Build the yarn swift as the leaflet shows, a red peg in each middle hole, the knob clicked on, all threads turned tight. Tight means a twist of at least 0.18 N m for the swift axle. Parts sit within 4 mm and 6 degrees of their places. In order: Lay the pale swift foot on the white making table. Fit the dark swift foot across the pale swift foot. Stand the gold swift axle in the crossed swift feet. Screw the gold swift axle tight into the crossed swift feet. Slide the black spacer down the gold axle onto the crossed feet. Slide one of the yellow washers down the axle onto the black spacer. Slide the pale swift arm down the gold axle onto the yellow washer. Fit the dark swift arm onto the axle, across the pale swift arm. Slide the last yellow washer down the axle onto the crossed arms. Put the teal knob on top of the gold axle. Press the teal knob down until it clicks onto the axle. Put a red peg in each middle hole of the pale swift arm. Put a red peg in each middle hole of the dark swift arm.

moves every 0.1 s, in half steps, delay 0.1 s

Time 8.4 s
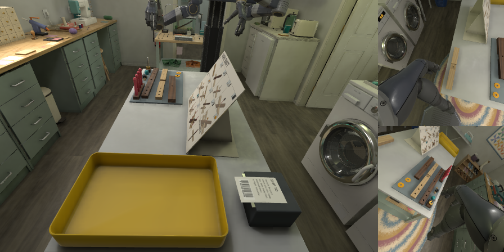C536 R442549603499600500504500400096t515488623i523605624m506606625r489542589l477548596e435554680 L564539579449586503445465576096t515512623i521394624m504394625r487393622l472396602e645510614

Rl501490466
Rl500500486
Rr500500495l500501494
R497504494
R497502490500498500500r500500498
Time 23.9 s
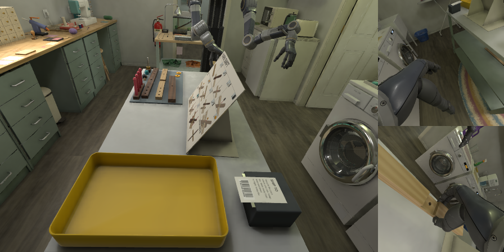C536 R544588532500594467600500500034t516523624i523572625m507572624r490543556l478542551e512561618 L647581557466594498493500600096t515512623i521394624m504394625r487393622l472396602e613568629

R486484538502524500500
R481482547504530498500
R480480551504534498500
R478478553506534497500 L498502498
R478478553506534497500
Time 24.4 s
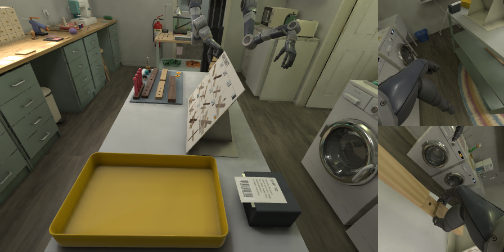C536 R540583545493595469597499474034t516523624i523572625m507572624r490543556l478542551e513572630 L647581557466594498493500600096t515512623i521394624m504394625r487393622l472396602e613568629

R480478553504534500500
R480478553504534500500
R480478555504534498500
R480478553504532498500
R480480549506530497500
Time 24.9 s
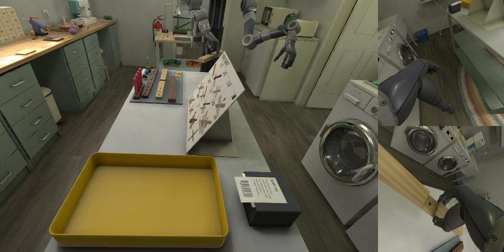C536 R534576561486596476583498445034t516523624i523572625m507572624r490543556l478542551e513578641 L647581557466594498493500600096t515512623i521394624m504394625r487393622l472396602e613568629

R483484542506528497500
R487488530504520500500
R490494519502512500500
R495498509502506500500
hold
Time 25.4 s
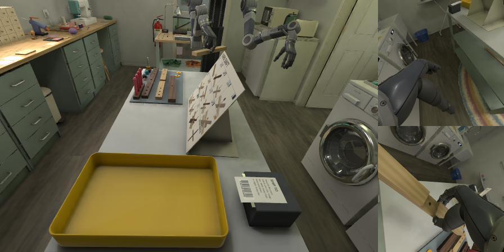C536 R531572571483597481571499430034t516523624i523572625m507572624r490543556l478542551e513580645 L647581557466594498493500600096t515512623i521394624m504394625r487393622l472396602e613568629

R498502496
Rt502534487i499482495m498484495
hold
B499497502
B498492504
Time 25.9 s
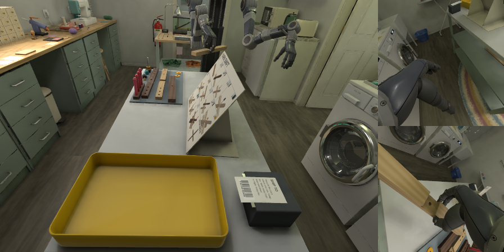C536 R531572571483597481571499430034t515523624i524572625m505572625r490543556l478542551e513580645 L647581557466594498493500600096t515512623i521394624m504394625r487393622l472396602e613568629

B497486507
B496481510
B495476513
B495469517
B495463520
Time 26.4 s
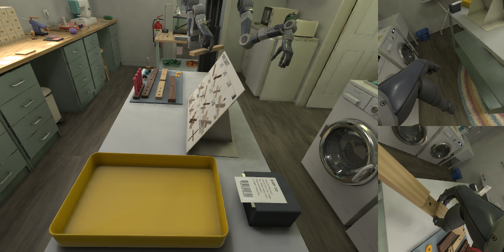C536 R525572571484597481573499432034t515523624i524572625m505572625r490543556l478542551e504580646 L642581561466594497489499599096t515512623i521394624m504394625r487393622l472396602e604568634

B494459521
B491456523
B490452526
B489448529
B489445531
